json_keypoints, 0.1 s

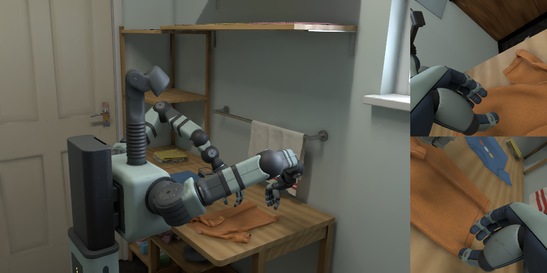R 564 -129 81, 0 -2 -100, 13 99 -2, 23, tips 13 21 104, 17 57 105, 3 58 105, -11 58 102. L 413 -58 102, 0 1 -100, -52 86 1, 25, tips 13 -20 104, 17 -58 105, 3 -58 105, -10 -59 102. Base. Camera -488 -1143 726, 56 79 -25, 82 -58 1
{"right": {"points": [564.5, -126.6, 201.2, 561.3, -150.4, 81.6, 566.8, -107.2, 80.8], "thumb": [12.8, 21.3, 104.4], "index": [17.5, 57.2, 105.2], "middle": [3.4, 57.7, 104.8], "ring": [-10.6, 58.4, 102.1]}, "left": {"points": [412.8, -59.0, 222.3, 400.9, -39.0, 102.4, 424.1, -77.7, 102.2], "thumb": [12.7, -20.3, 104.5], "index": [17.4, -58.1, 105.3], "middle": [3.4, -57.9, 105.1], "ring": [-10.2, -58.5, 102.0]}, "base": [0.0, 0.0, 0.000]}

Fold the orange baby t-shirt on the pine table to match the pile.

{"right": {"points": [574.0, -123.1, 191.3, 571.4, -146.8, 71.7, 576.7, -103.9, 70.9], "thumb": [12.8, 21.8, 104.4], "middle": [3.3, 58.2, 104.8], "ring": [-10.6, 59.0, 102.1]}, "left": {"points": [407.5, -85.9, 211.1, 395.3, -66.3, 91.3, 418.8, -103.9, 91.0], "thumb": [12.6, -20.6, 104.5], "index": [17.4, -58.0, 105.3], "middle": [3.3, -58.3, 105.1]}, "base": [-0.2, 0.2, 0.000]}
